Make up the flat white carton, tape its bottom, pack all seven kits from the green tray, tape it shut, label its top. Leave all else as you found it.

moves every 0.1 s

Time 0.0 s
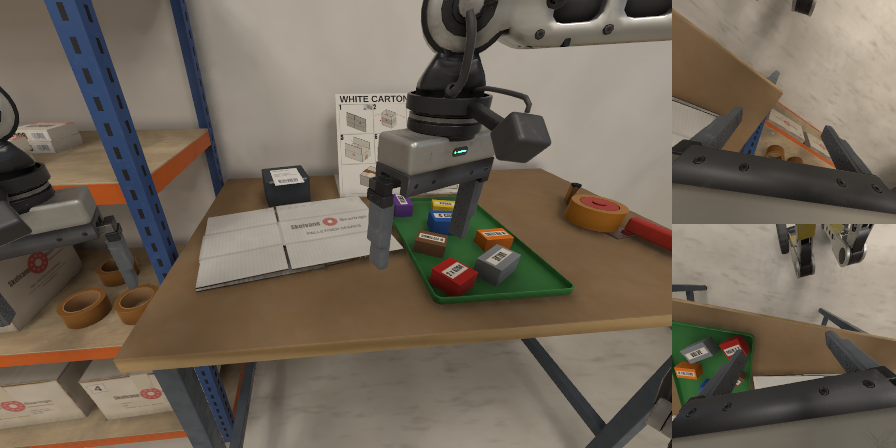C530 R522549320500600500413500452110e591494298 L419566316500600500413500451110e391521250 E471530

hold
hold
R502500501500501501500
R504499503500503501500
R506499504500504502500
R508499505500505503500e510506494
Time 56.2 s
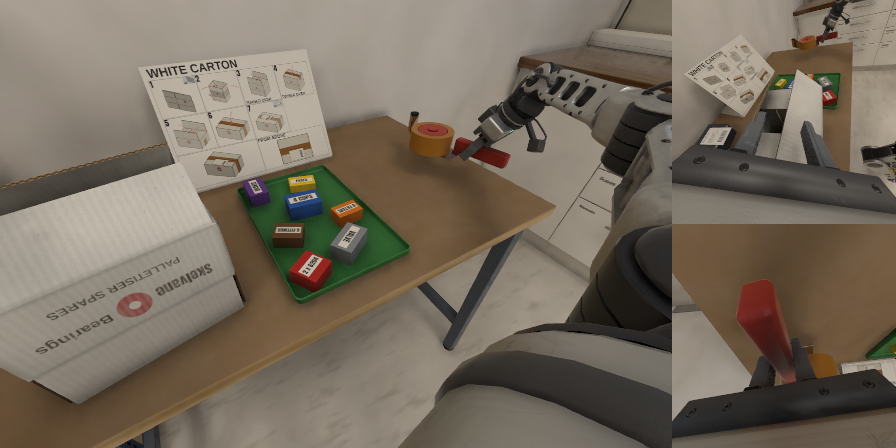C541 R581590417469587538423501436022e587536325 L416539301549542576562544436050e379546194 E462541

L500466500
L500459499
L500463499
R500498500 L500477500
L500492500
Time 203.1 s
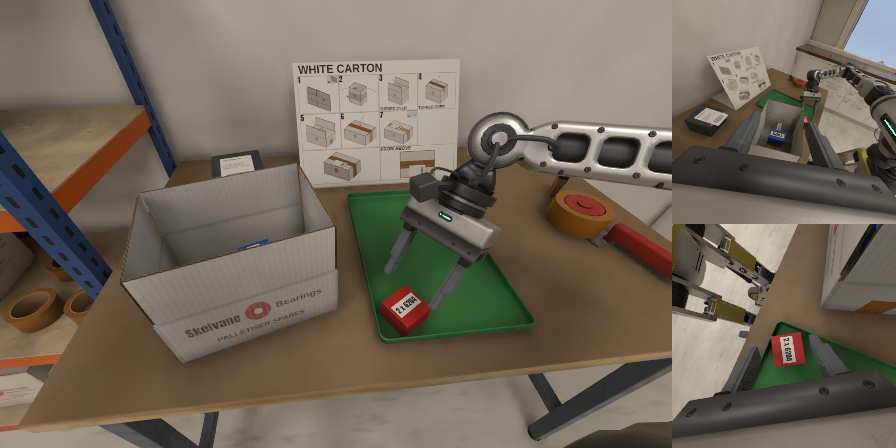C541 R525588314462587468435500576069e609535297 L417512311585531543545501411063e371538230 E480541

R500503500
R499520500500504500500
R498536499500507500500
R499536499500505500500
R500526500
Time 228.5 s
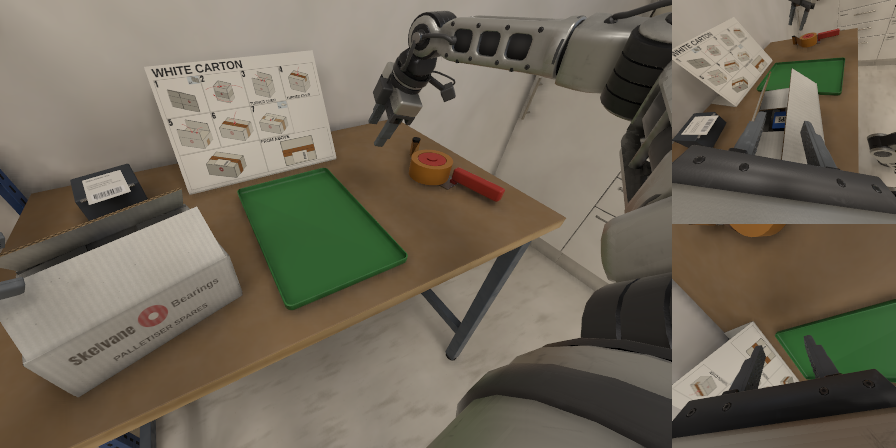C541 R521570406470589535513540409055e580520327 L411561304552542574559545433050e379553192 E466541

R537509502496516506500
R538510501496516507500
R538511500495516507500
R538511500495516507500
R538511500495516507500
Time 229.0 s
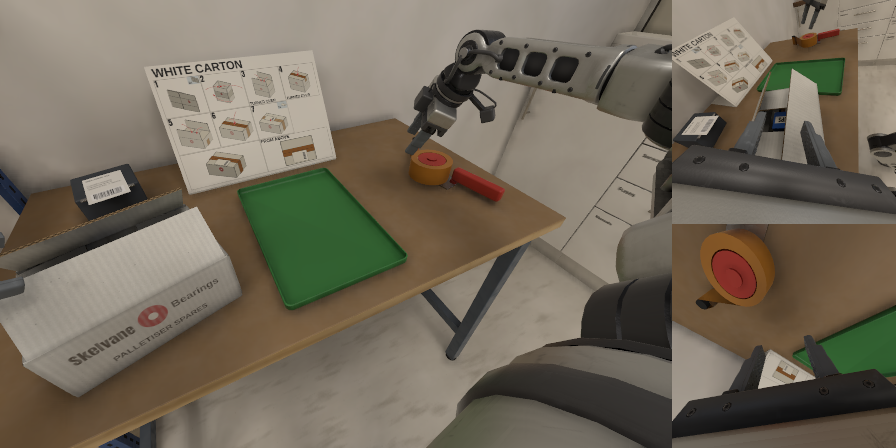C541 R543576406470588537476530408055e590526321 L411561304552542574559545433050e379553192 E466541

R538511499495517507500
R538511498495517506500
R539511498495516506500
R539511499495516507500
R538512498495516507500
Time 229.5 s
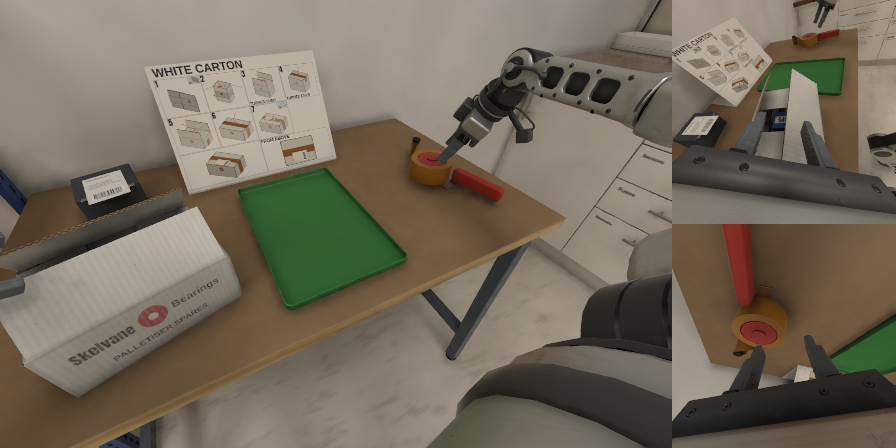C541 R564582406470587538445517418055e598531314 L411561304552542574559545433050e379553192 E466541

R538512498496516507500
R538511498496516507500
R537510499495516507500
R532509499496514506500
R521506499497509504500
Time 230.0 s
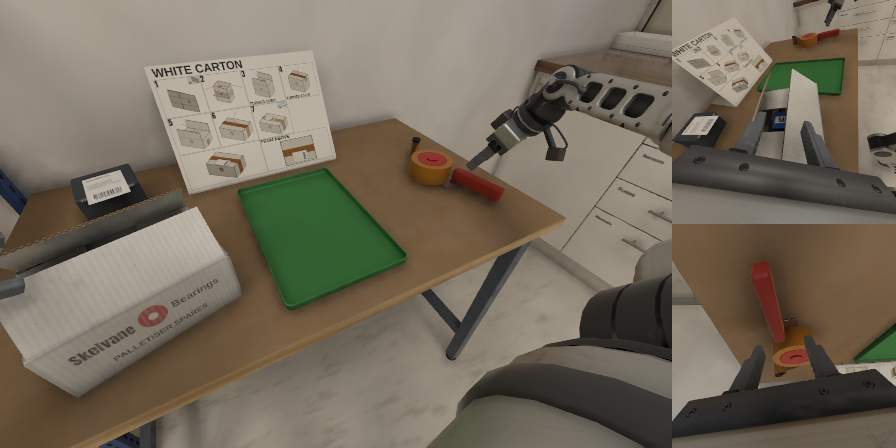C541 R583588405470587539424503435055e601534311 L411561304552542574559545433050e379553192 E466541

R510503500499504502500
hold
hold
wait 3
R499500500
hold
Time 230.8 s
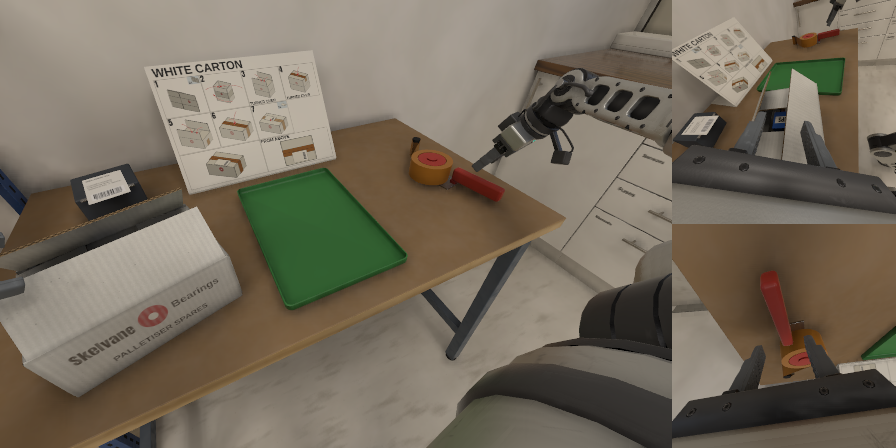C541 R587589404470587540420500439055e601534311 L411561304552542574559545433050e379553192 E466541

hold
hold
R497515504
R494531507
R492537509
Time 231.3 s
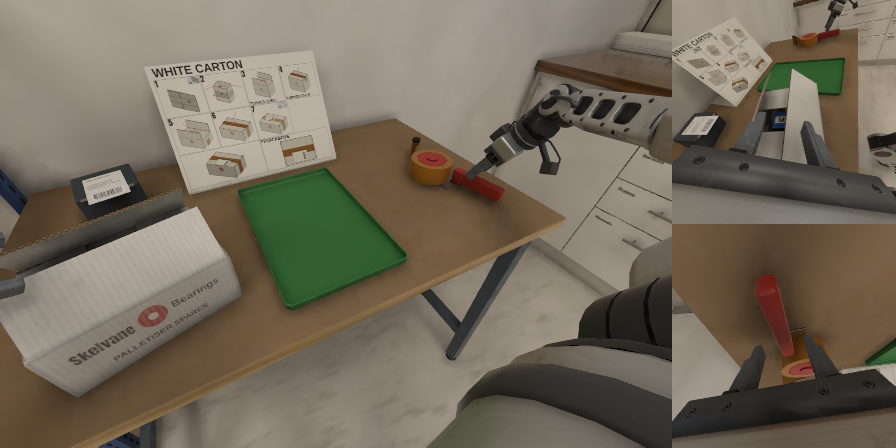C541 R585598406470587540421500439055e599534313 L411561304552542574559545433050e379553192 E466541

R493534509
R494525508
R496517506
R497508503
R499502501
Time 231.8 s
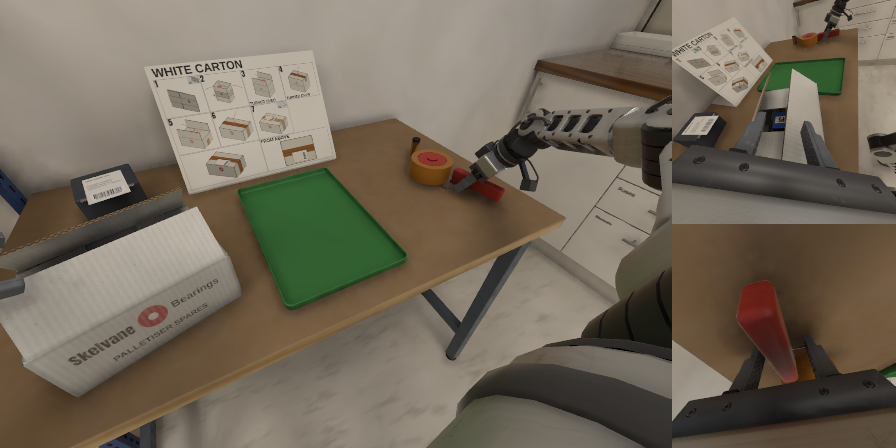C541 R582608409470587540420500439055e592536320 L411561304552542574559545433050e379553192 E466541

hold
R500500500499500500473
R500500500
hold
hold
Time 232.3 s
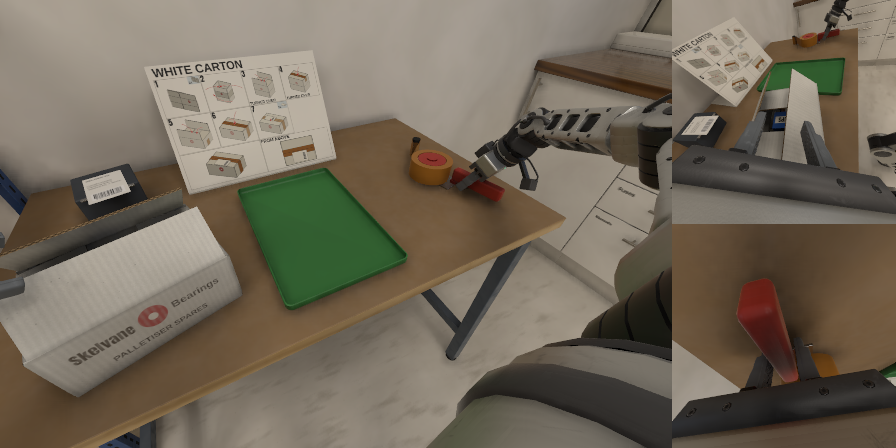C541 R582607410470587539420500439028e592536320 L411561304552542574559545433050e379553192 E466541

R500500500500500500472
hold
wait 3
R500499500
R500496500
R500482500
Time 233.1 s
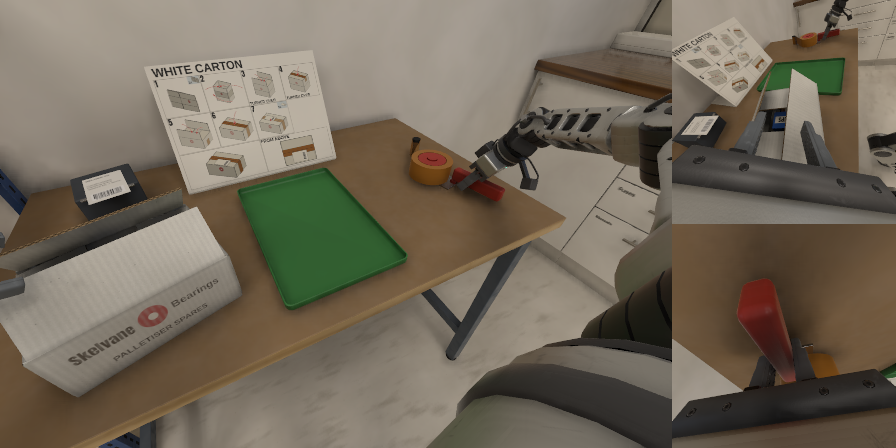C541 R582607409470587539421500439022e592535320 L411561304552542574559545433050e379553192 E466541

R499467500
R499458501502501501500
R500459500
R500474500 L500500500
R499490500
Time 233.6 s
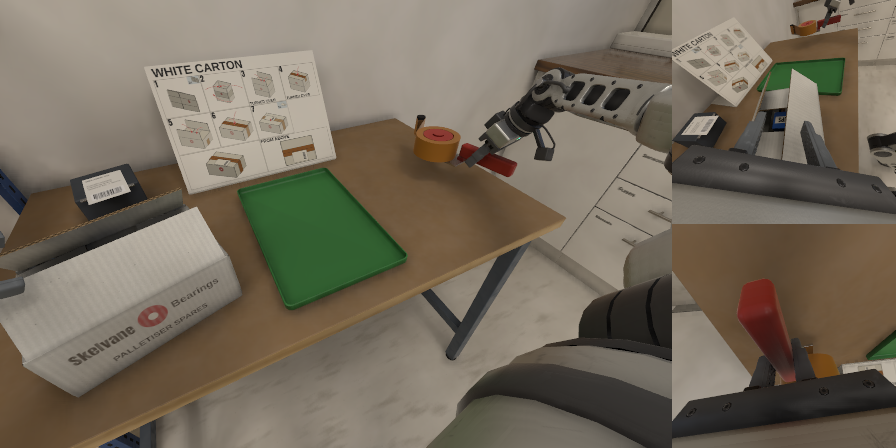C541 R583590409471587539420501440022e596532317 L411561304552542574559545433050e379553192 E466541

hold
hold
L500483500
L500466500e496486506
L500459500
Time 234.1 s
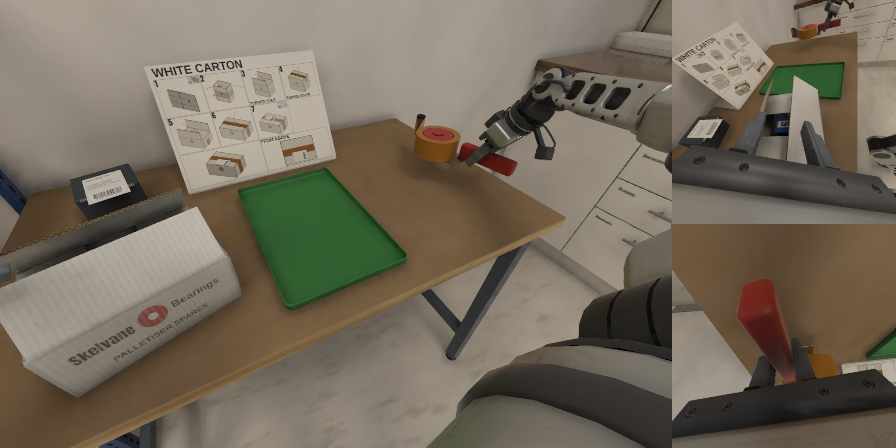C541 R582590409471587539420500440022e596532316 L411556304552541574559545433050e378550194 E466541

L499463499
L500477499
L500492500
hold
hold
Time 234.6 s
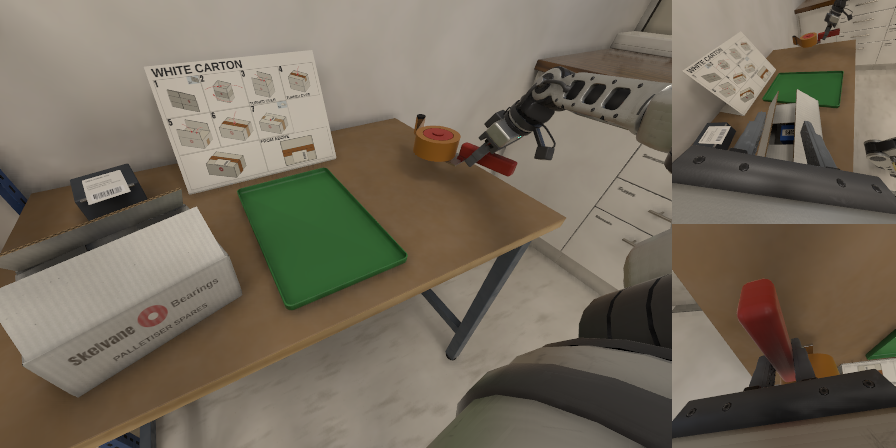C541 R582590409471587539420500440022e596532316 L411543304552542574559545433050e377547196 E466541

hold
B500500497
B498500490
B496500483
B494500476
R502499499 B493500470
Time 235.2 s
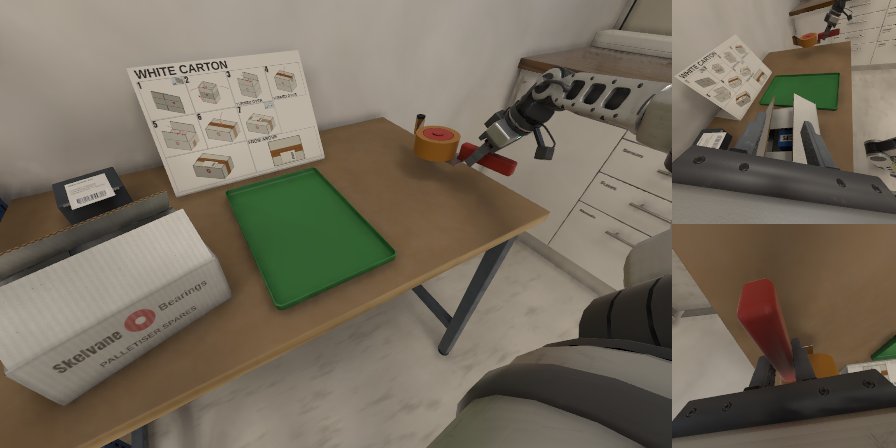C541 R582590410471587539420500440022e597532315 L411543304552542574559545433050e377547197 E466541

R501499499501500502500 L501500500 B492500463
R501498499 B491501457
B489501451
B488501445
R501498500 B487500440
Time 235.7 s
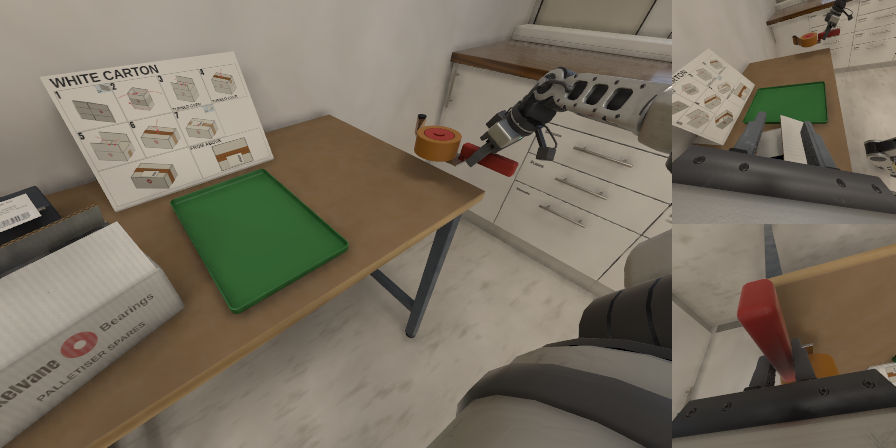C541 R583590409470587539420500440022e596532316 L412543304552542574559545433050e377547196 E466541

B486501435
B485501431
R500498499 B484501427
L500500500 B483501424
B482501422
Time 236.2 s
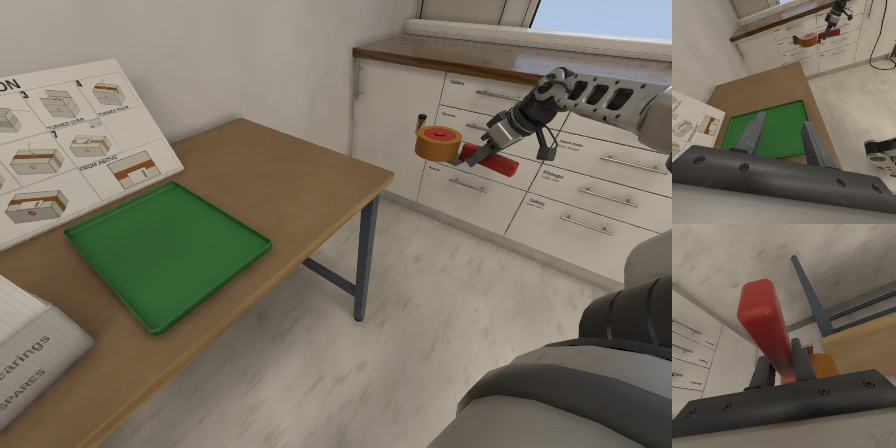C541 R583590409470587539420500440022e596532316 L412543304553542574559545433050e377547196 E466541

B482501420
B482502417
B482502416
R500498499 B481501416
B481501416
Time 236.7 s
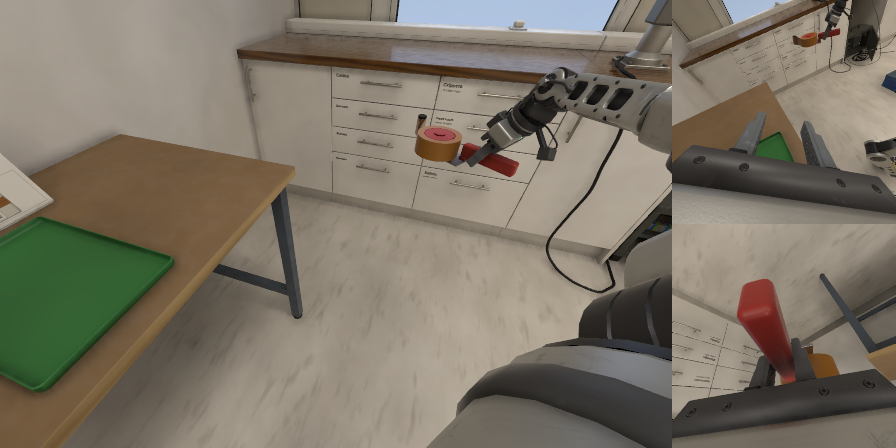C541 R583590409470587539420500440022e596532316 L412543304553542574559545433050e377547196 E466541

B482501417
B482502418
B482502420
R500498500 B483501423
B484501426
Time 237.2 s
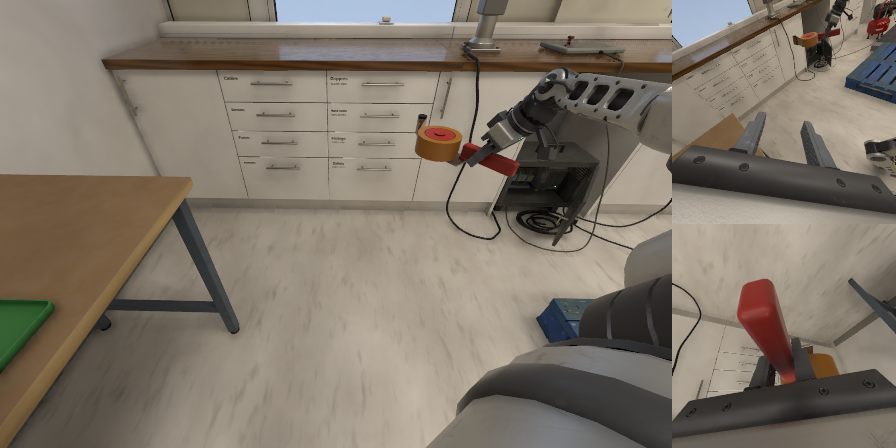C541 R583590409470587539420500440022e596532316 L412543304552542574559545433050e377547196 E466541

B485501429
B485501433
R499498500 B486501438
B487501443
B489500448
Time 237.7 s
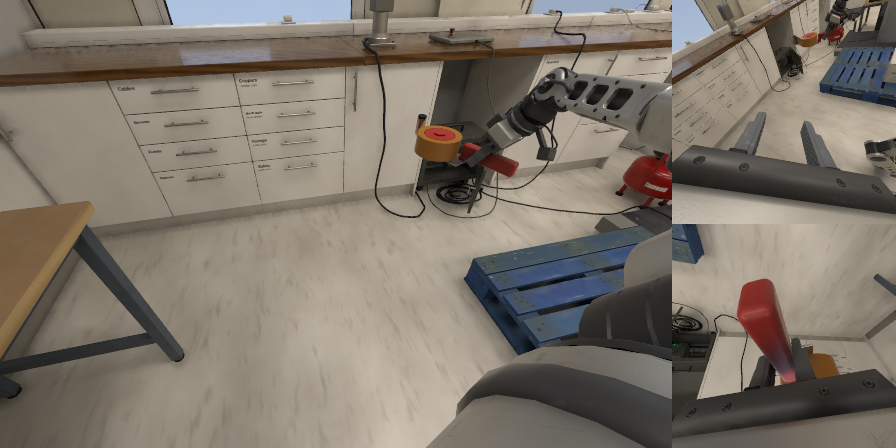C541 R583590409470587539420500440022e596532316 L412543304552542574559545433050e377547196 E466541

R499498500 B490500454
B491500460
R498498500 L499500499 B492500466
B494500473
L499500499 B496500480
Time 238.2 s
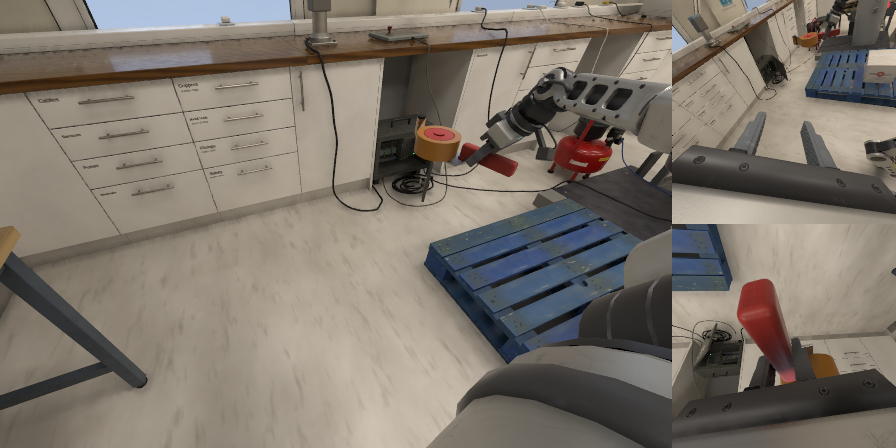C541 R583590409470587539420500440022e596532316 L411543304552542574559545433050e377547196 E466541

B497500487
R498498501 B499500493
B496500497
B488500497
R501498499502500501500 L500499498 B476501495
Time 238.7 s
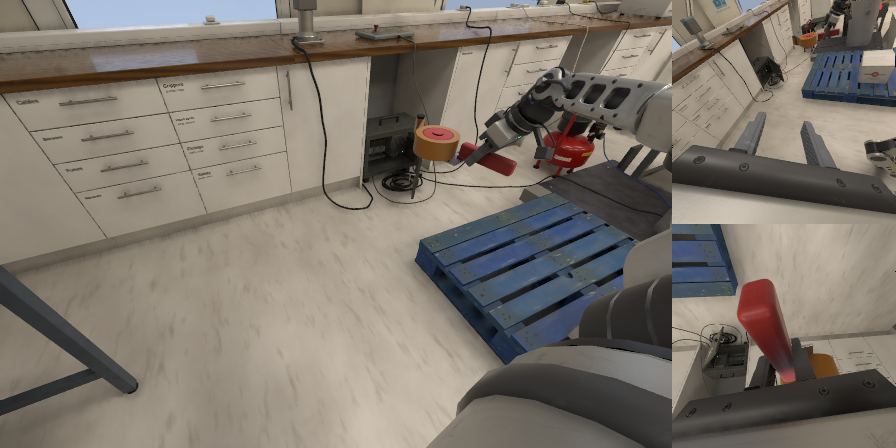C541 R582590409471587539420500440022e596532316 L411544304553542574559545433050e377547196 E466541

B464501491
B454500489
B447500487
B441501485
B437501484
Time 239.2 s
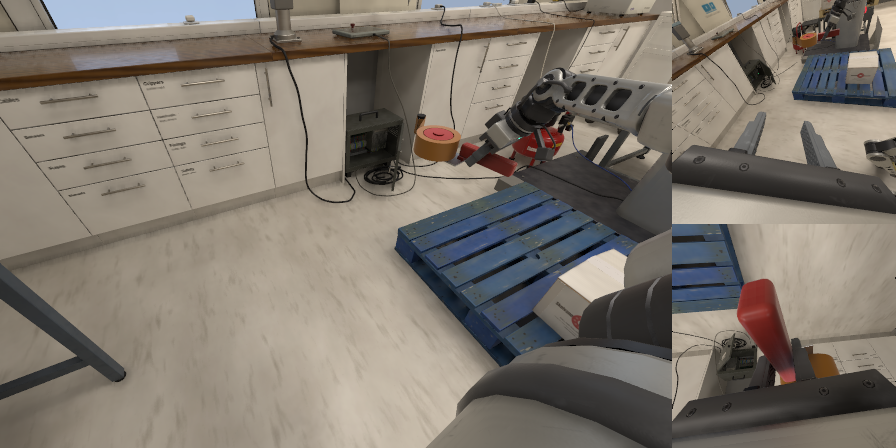C541 R582590409471587540420500440022e596532316 L411543304553542574559545433050e377547196 E466541

B434501484
B434501484
B437501484
B441501485
B447501486
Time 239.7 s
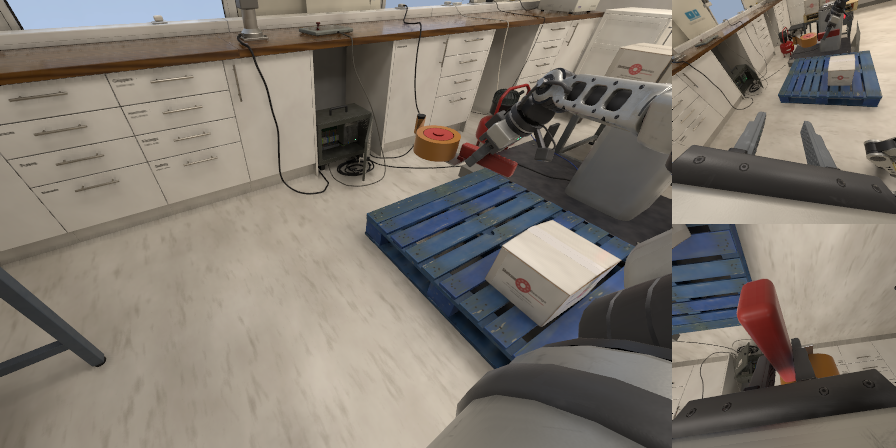C541 R582590410470587540420500440022e598532313 L411543304552542574559545433050e378547194 E466541

B454501488
B463500491
B474500494
B485500496
L499501501
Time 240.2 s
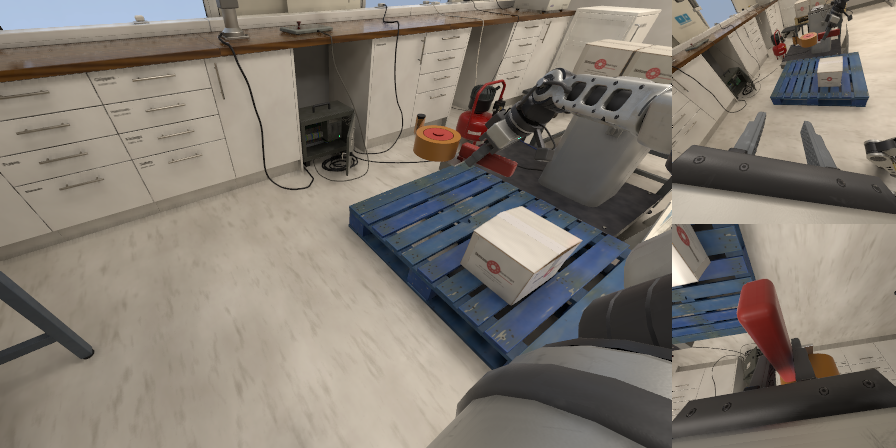C541 R582590410470587540420500440022e596532316 L411543304552542574559545433050e377547196 E466541

hold
hold
hold
hold
hold
